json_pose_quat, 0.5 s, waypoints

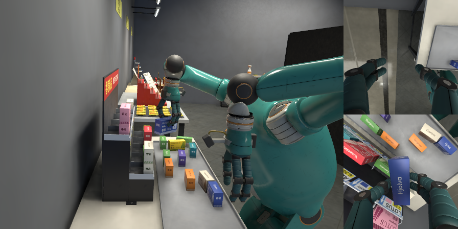R 421 -80 1023, 7 -7 -99, -66 74 -10, 32, tips 0 -24 146, 12 24 147, -12 25 147. L 303 437 992, 0 0 -100, 1 -100 0, 62, tips 0 40 145, 12 -39 146, -12 -39 146. Base. Camera 524 1018 1293, -11 -97 -21, -99 10 6
{"right": {"position": [0.421, -0.080, 1.023], "rotation": [0.022, -0.357, 0.933, -0.046], "gripper": 0.032, "thumb": [0.000, -0.024, 0.146], "index": [0.012, 0.024, 0.147], "middle": [-0.012, 0.025, 0.147]}, "left": {"position": [0.303, 0.437, 0.992], "rotation": [0.002, -1.000, -0.005, 0.002], "gripper": 0.062, "thumb": [0.000, 0.040, 0.145], "index": [0.012, -0.039, 0.146], "middle": [-0.012, -0.039, 0.146]}, "base": [0.000, 0.000, 0.000]}

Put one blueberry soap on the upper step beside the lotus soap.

{"right": {"position": [0.526, -0.131, 1.063], "rotation": [0.037, -0.651, 0.757, -0.039], "gripper": 0.017, "thumb": [0.000, -0.015, 0.143], "index": [0.012, 0.016, 0.145], "middle": [-0.012, 0.018, 0.145]}, "left": {"rotation": [0.000, -1.000, 0.000, 0.000], "thumb": [0.000, 0.040, 0.146], "index": [0.012, -0.038, 0.147], "middle": [-0.012, -0.038, 0.147]}, "base": [-0.001, 0.000, 0.000]}
